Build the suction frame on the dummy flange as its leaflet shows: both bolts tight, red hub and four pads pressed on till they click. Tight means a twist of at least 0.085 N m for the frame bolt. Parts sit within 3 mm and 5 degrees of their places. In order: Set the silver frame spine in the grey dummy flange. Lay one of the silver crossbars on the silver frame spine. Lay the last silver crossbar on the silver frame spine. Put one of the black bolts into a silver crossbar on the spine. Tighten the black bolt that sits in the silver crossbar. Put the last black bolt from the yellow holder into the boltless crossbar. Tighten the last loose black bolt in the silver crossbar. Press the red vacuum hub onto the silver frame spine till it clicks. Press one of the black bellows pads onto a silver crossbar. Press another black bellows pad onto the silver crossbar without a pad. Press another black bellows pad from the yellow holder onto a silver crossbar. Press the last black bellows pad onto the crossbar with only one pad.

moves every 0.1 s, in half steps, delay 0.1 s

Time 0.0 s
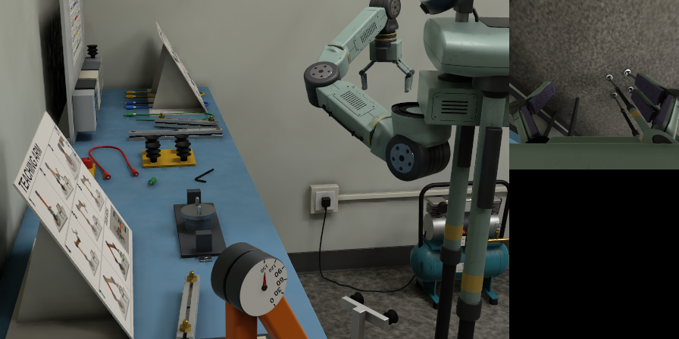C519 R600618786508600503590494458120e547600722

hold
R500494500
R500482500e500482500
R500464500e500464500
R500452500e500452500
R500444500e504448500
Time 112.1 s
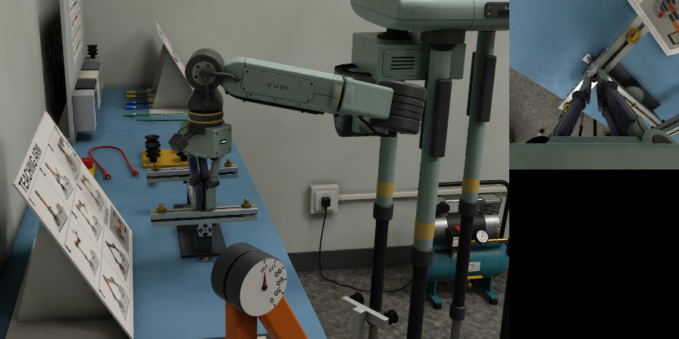C519 R479624573500600500431500572009e567582581

R501500494500622500500
R501500494498624500500
R497500493498624500500e498496501
R497500493500620500500
R495500495500622500500
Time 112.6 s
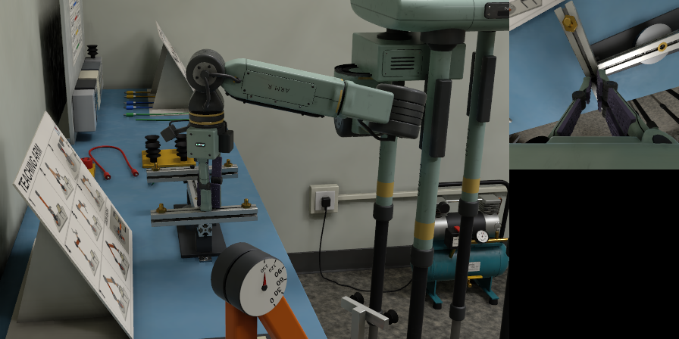C519 R479624571500600500532500595009e567582581

R495500495500622500500e496494501
R495500497500622500500e497486503
R494500499500622500500
R494500501500622500500e492506498
R494500501500622500500e498494501
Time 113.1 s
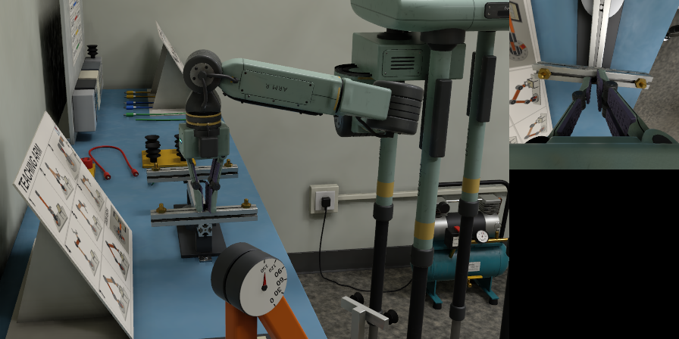C519 R478624570500600500599500516009e565582581

R493500503500624502500
R495500503500616500500
R497500503500574500500
R500500502500530500514
R500500500500506500509
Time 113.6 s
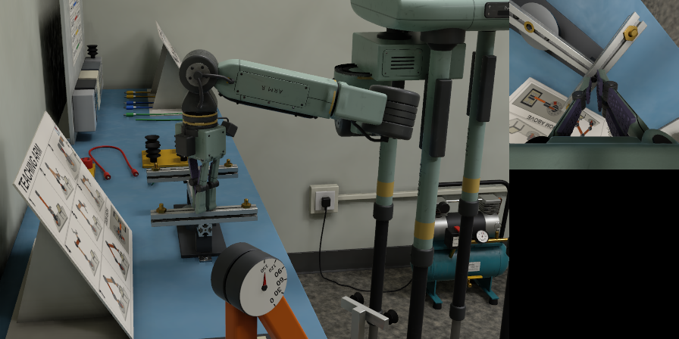C519 R476624570500600500569500428009e564584580

hold
hold
hold
hold
R502500499500452500500
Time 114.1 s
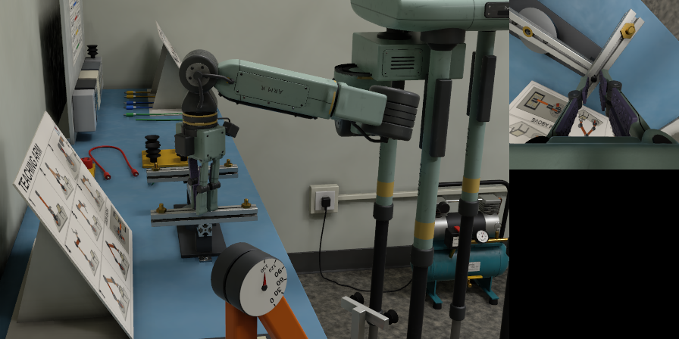C519 R476625570500600500567500426018e564584580

R505500497500404500500
R507500497500380500500
R506500499500378500500e512470509
R506500499500378500500
R506498499500378500500
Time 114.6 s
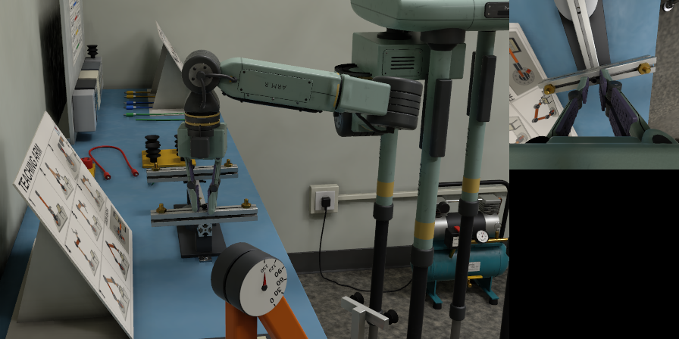C519 R478625570500600500600500504018e566580581

R505498503500380500500
R505500505500380500500
R503500505500376502500e508480508
R505500505500376500500e507494504
R503500505500378500500
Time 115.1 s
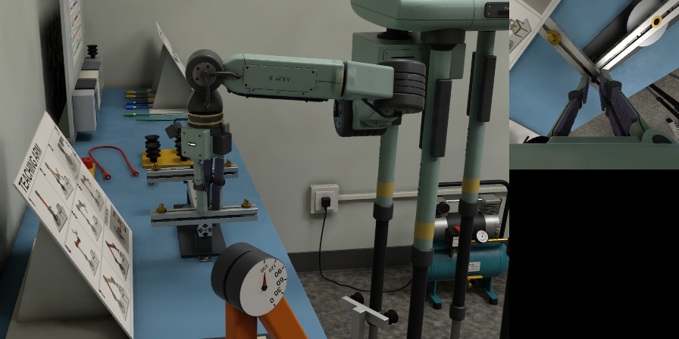C519 R479625571500600500543500591018e568573584

R501500506500378500500e500504498
R499498506500378500500
R497500505500380500500e499506498
R497500505500378500500e498502500
R494500507500378500500e497508497
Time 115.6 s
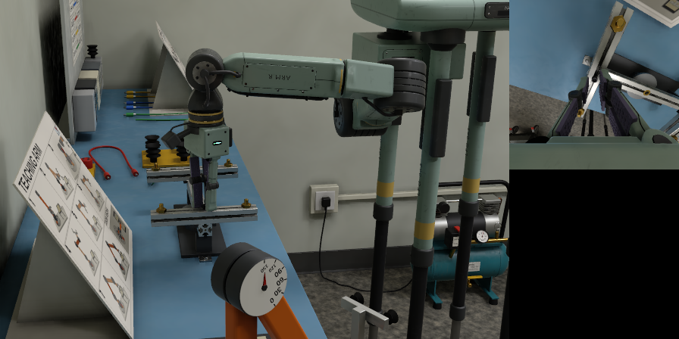C519 R479624572500600500440500580018e568572584

R495500503500378500500e496502499
R493500503500376500500
R494500501500378500500e496502499
R492498498500380500500
R493500496500376500500e495508497
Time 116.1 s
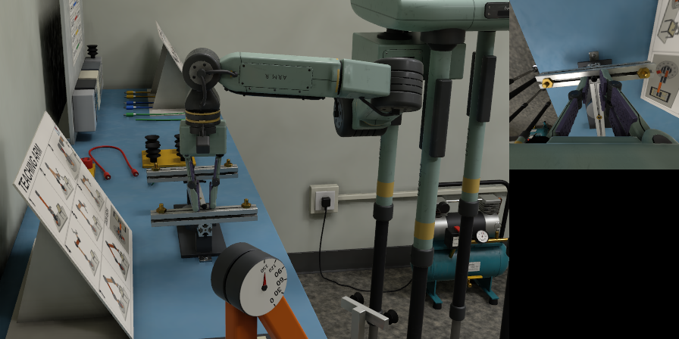C519 R477624573500600500401500484018e567572584

R495500497500376500500e494502499
R495502497500376500500
R497500495500386500482e496498501
R499498498500426500500e499514496
R500500498500470500500
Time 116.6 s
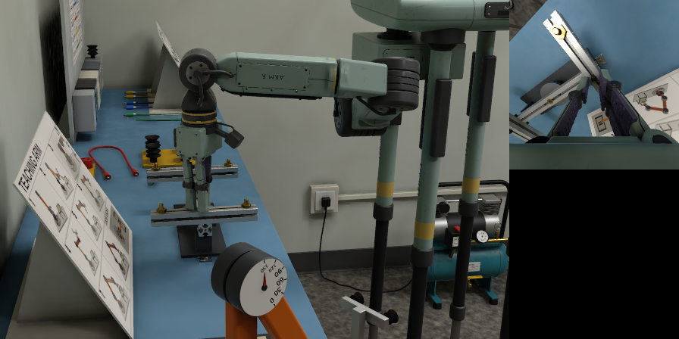C519 R476624572500600500464500407016e565572584

hold
hold
hold
hold
hold
R501500502500548500500
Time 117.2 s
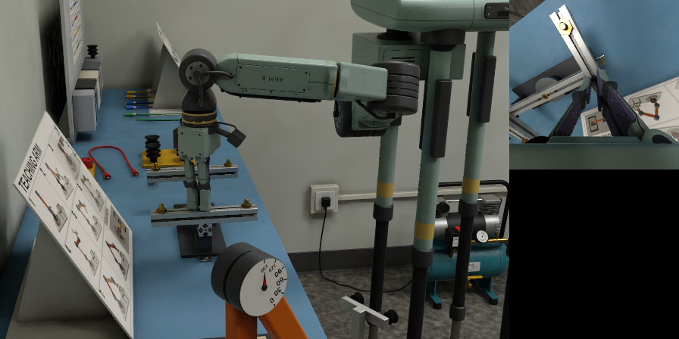C519 R476624572500600500469500405009e565573583

R503500505500596500500
R505500505500622500500
R505500503500620500500
R505500503500622500500
R506500501500622500500
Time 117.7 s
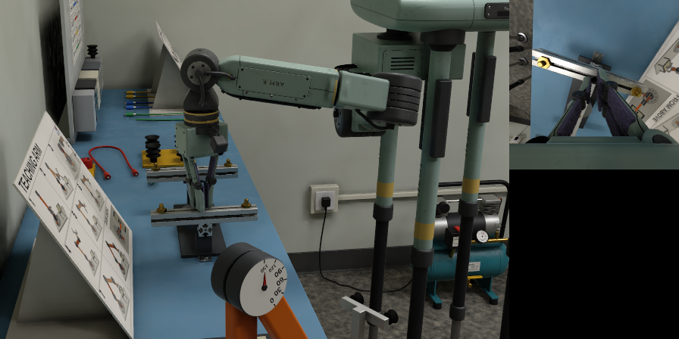C519 R477624573500600500407500462009e565578582

R506500499500620500500
R506500499500620500500e504502499
R507500497500624500500
R505500495500624500500e504504499
R503500495500624500500e506496501
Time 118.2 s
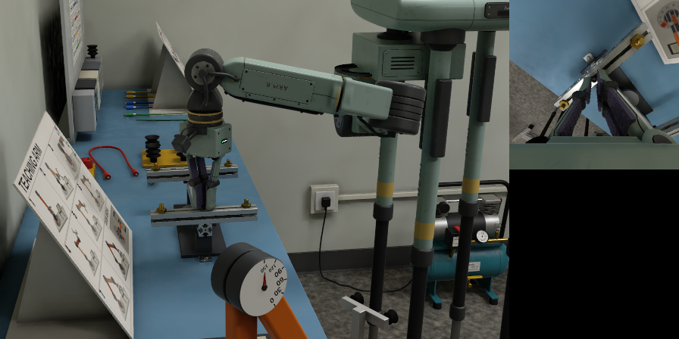C519 R479624573500600500424500564009e567582581

R503500495500620500500
R501500494500622500500e499508498
R499500494500622500500e500494502
R499500494500624500500
R497500493498622500500
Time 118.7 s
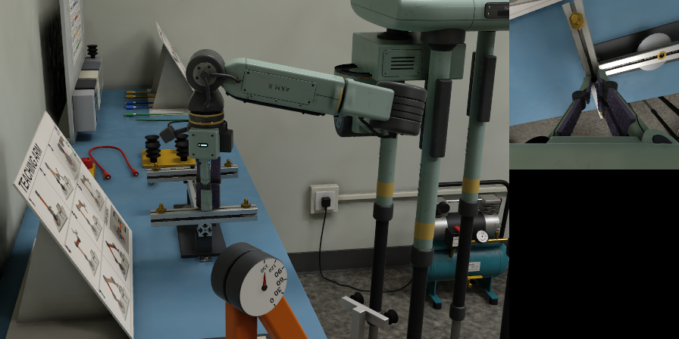C519 R479624571500600500522500598009e567582581

R497500495498620500500e496494501
R495500495500622500500
R495500497500624500500
R494500499500622500500e494500501
R494500501500622500500e497488503
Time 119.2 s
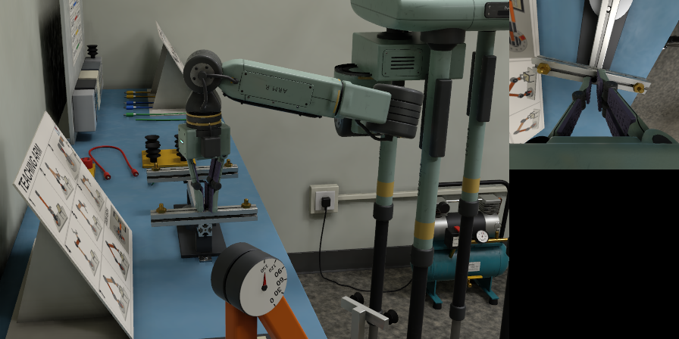C519 R478625570500600500596500526009e566583580

R494500501500622500500
R493500503500622500500e495512497
R495500503500614500500e497490503
R497500503500574500500
R498500501500532500514
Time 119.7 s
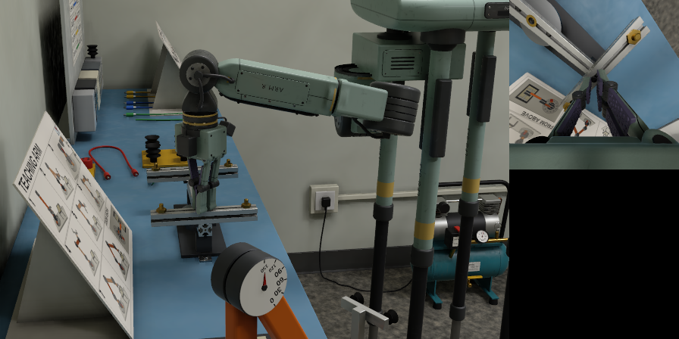C519 R476625570500600500572500430009e564582580

R500500500500506500509
hold
hold
hold
hold
R502500499500452500500
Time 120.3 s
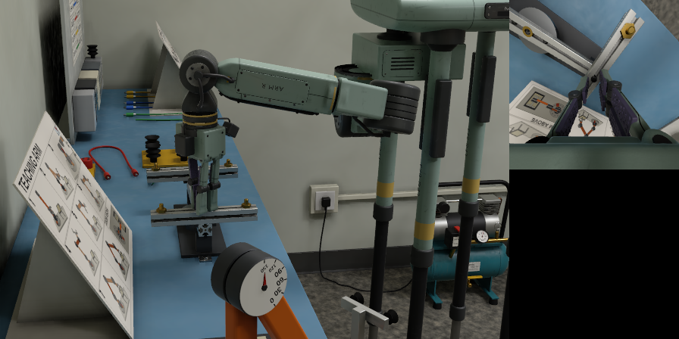C519 R476625570500600500567500426018e564582581

R505500497500404500500
R505498497500382500500e510466511
R507500497500376500500
R506500499500378500500
R508500502500378500500
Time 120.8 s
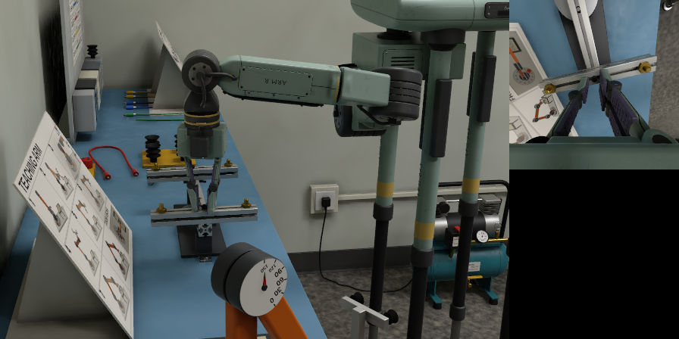C519 R478625570500600500600500503018e566576582

R505498503500376502500e509484506
R505498503500378502500e508496502
R503500503500380500500
R503500505500378500500e502504499
R503500507500376500500
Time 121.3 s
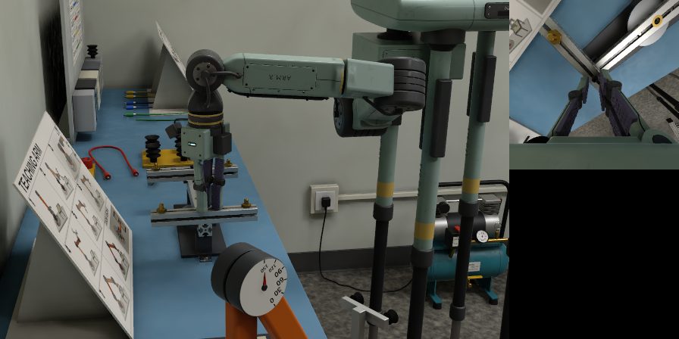C519 R479624570500600500544500590018e568572584

R503502507502376500500e503510497
R499500506500378500500e500500500
R496500507500378500500e499506498
R494498507500378500500e496500499
R497500505500376500500e498498501
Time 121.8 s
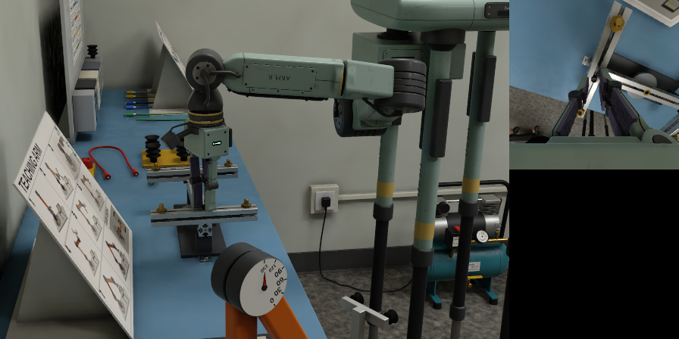C519 R479624572500600500439500579018e568572584

R495500503500380500500e496502499
R493500503500380500500
R492500500500378500500e493508496
R494500499500376500500e494502499
R494500499500378500500e496502499
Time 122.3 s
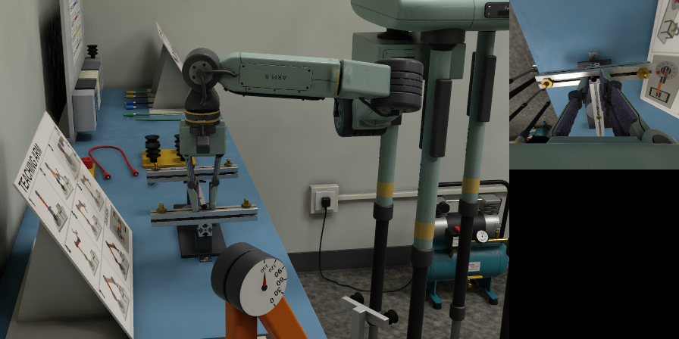C519 R477624573500600500401500484018e567572584

R495498497500376500500e494498501
R495500497500378500500
R495500495500386500482e497492503
R499500496500426500500
R500500498
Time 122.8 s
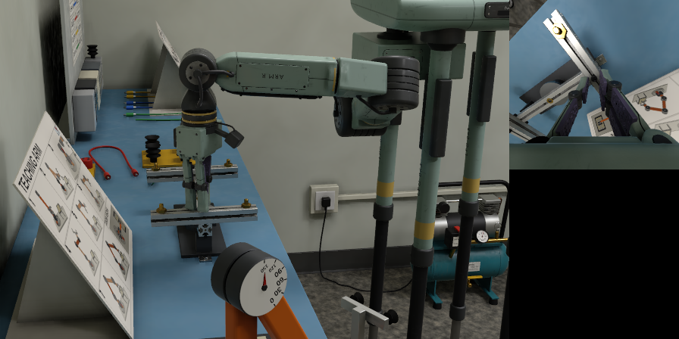C519 R476624572500600500465500406017e565571584

R500500498500496500500
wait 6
R500498500
hold
hold
R501498502500548500500
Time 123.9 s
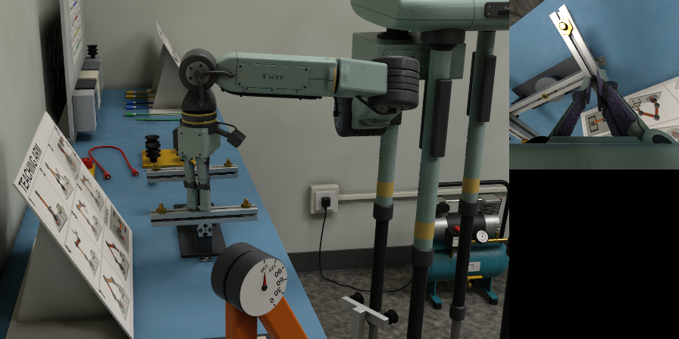C519 R476624572500600500469500405009e565571584

R503498505500596500500
R505498505500620500500
R505498503500620500500e503534488
R506498501500624500500
R506498501500622500500
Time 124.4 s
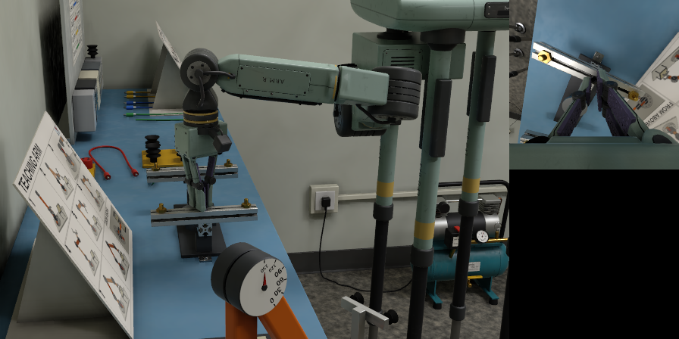C519 R477624573500600500412500452009e566577582

R506498499500620500500
R507498497500622500500
R507498497500624500500e508502500
R505498495500620500500
R505498495500624500500e504504499
